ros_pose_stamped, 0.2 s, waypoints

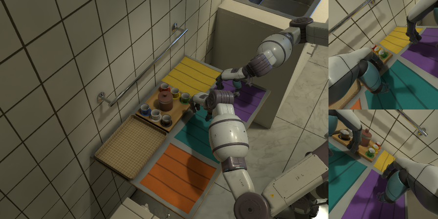R 625 -5 85, 0 -1 -100, 100 -5 1, 55, tips 21 20 153, 30 96 155, 6 96 154. L 671 188 84, 0 -1 -100, -93 37 0, 55, tips 21 -21 153, 30 -96 155, 6 -96 154. Base. Camera 310 1066 1278, 35 -52 -78, -85 -52 -2
right_pose: {position: {x: 0.6251, y: -0.0051, z: 0.0848}, orientation: {x: 0.723, y: 0.690, z: -0.001, w: 0.004}}
right_gripper: {position: 0.0553}
right_thumb: {thumb_x: 0.0212, thumb_y: 0.0200, thumb_z: 0.1531}
right_index: {index_x: 0.0297, index_y: 0.0956, index_z: 0.1548}
right_middle: {middle_x: 0.0057, middle_y: 0.0958, middle_z: 0.1543}
left_pose: {position: {x: 0.6706, y: 0.1879, z: 0.0844}, orientation: {x: 0.562, y: -0.827, z: 0.004, w: 0.003}}
left_gripper: {position: 0.0545}
left_thumb: {thumb_x: 0.0211, thumb_y: -0.0207, thumb_z: 0.1532}
left_index: {index_x: 0.0301, index_y: -0.0955, index_z: 0.1547}
left_middle: {middle_x: 0.0056, middle_y: -0.0957, middle_z: 0.1544}
base: {forward: 0.0000, left: 0.0000, turn_left: 0.000}

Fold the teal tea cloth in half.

right_pose: {position: {x: 0.6235, y: 0.0032, z: 0.0808}, orientation: {x: 0.723, y: 0.691, z: 0.000, w: 0.002}}
right_gripper: {position: 0.0557}
right_thumb: {thumb_x: 0.0208, thumb_y: 0.0198, thumb_z: 0.1531}
right_index: {index_x: 0.0302, index_y: 0.0957, index_z: 0.1548}
right_middle: {middle_x: 0.0059, middle_y: 0.0955, middle_z: 0.1540}
left_pose: {position: {x: 0.6641, y: 0.1910, z: 0.0762}, orientation: {x: 0.545, y: -0.839, z: -0.001, w: 0.002}}
left_gripper: {position: 0.0546}
left_index: {index_x: 0.0301, index_y: -0.0954, index_z: 0.1547}
left_middle: {middle_x: 0.0057, middle_y: -0.0962, middle_z: 0.1543}
base: {forward: -0.0001, left: 0.0002, turn_left: 0.000}
